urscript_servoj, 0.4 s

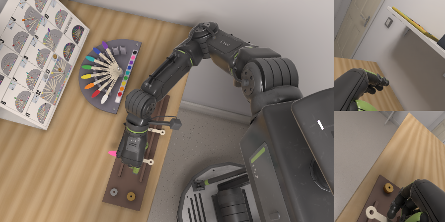R joints 13 53 -28 123 67 -66 -21, 359 -181 67, 0 0 -100, 46 89 0, 0, tips 17 35 106, 19 56 108, 6 44 67, -10 40 59, -21 40 54. L joints 62 41 -43 139 22 -99 136, 492 131 412, 70 -62 -35, -65 -76 3, 96, tips 15 12 123, 21 -106 124, 4 -106 125, -13 -107 122, -28 -104 102. Torso joints 472. Base. Camera 309 59 1035, -6 -37 -93, -98 18 -1
servoj([0.2229, 0.9283, -0.4815, 2.1555, 1.1648, -1.1474, -0.3721]) # right
rq_move(255) # right
set_thumb([0.017, 0.035, 0.106]) # right
set_index([0.019, 0.056, 0.108]) # right
set_middle([0.006, 0.044, 0.067]) # right
set_ring([-0.010, 0.040, 0.059]) # right
set_little([-0.021, 0.040, 0.054]) # right
servoj([1.0794, 0.7198, -0.7464, 2.4291, 0.3800, -1.7196, 2.3808]) # left
rq_move(0) # left
set_thumb([0.015, 0.012, 0.123]) # left
set_index([0.021, -0.106, 0.124]) # left
set_middle([0.004, -0.106, 0.125]) # left
set_ring([-0.013, -0.107, 0.122]) # left
set_little([-0.028, -0.104, 0.102]) # left
set_torso([0.472])
set_base([0.000, 0.000, 0.0000])

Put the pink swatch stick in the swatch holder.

servoj([-0.0872, 1.2283, -0.1591, 2.1337, 1.3115, -0.9244, -0.2623]) # right
set_thumb([0.019, 0.042, 0.102]) # right
set_index([0.020, 0.049, 0.104]) # right
set_middle([0.006, 0.045, 0.063]) # right
set_ring([-0.011, 0.042, 0.057]) # right
set_little([-0.021, 0.041, 0.052]) # right
servoj([1.0795, 0.7202, -0.7457, 2.4289, 0.3809, -1.7194, 2.3806]) # left
set_base([0.000, 0.000, 0.0002])
